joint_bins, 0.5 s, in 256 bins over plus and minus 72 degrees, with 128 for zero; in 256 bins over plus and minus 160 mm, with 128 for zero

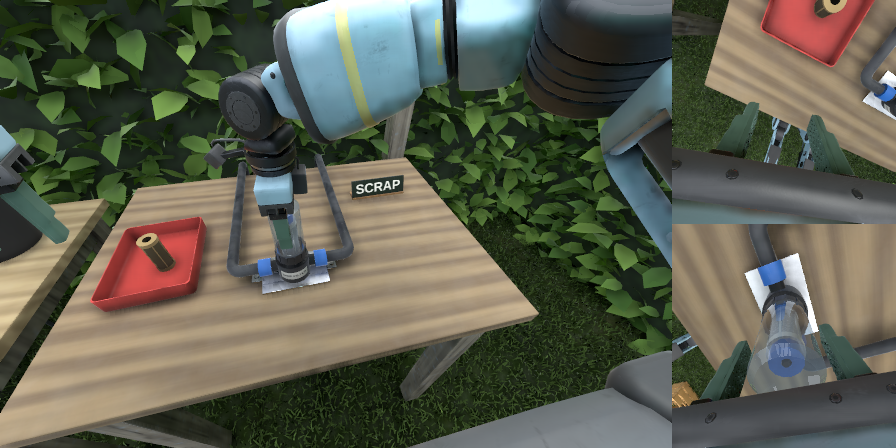R joints 151 2 -124 79 131 -70 155, 529 3 143, 0 -1 -100, 100 -10 0, 72. L joints 140 55 -86 106 108 -107 -111, 460 291 246, 0 0 -100, 26 -97 0, 52. Torso joints 384. Base. Camera 202 -17 451, 70 -15 -69, -21 -98 0

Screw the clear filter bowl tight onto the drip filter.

116 134 146 128 109 116 30 166 128 128 128 128 128 128 128 121 129 128 128 128
